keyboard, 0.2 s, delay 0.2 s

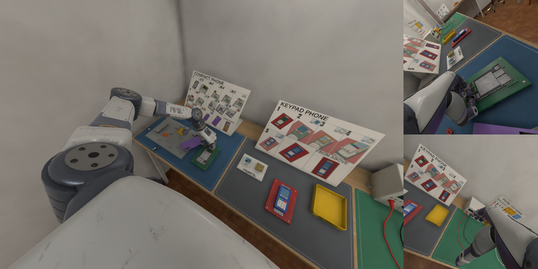R 554 273 -64, 0 100 0, 62 0 78, 96, tips 15 -12 123, 21 106 124, 4 106 125, -13 107 122, -28 104 102. L 36 669 460, -1 100 0, -84 -1 54, 0, tips 18 -34 106, 19 -54 108, 6 -44 74, -10 -41 66, -21 -39 60. Head 39 50. Camera 1539, 0 77 64, 100 0 0

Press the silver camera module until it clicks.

L> f4 thumb 0 -3 1
